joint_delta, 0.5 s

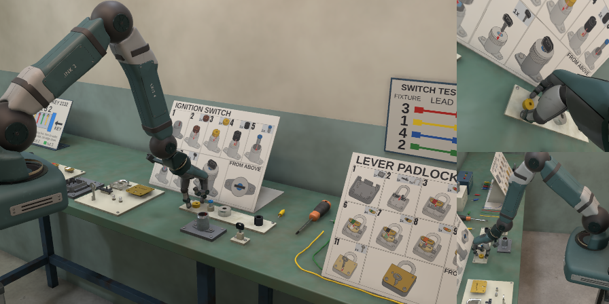R joints 3 45 120 -22 0, 566 -13 24, 0 0 -100, 100 -6 0, 19, tips 15 23 125, 15 71 125, 6 43 74. Torso joints 721. Camera -310 -1100 650, 65 69 -32, 73 -68 -1

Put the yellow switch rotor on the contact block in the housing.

R501500500499483499t500500500i500500500m500500500
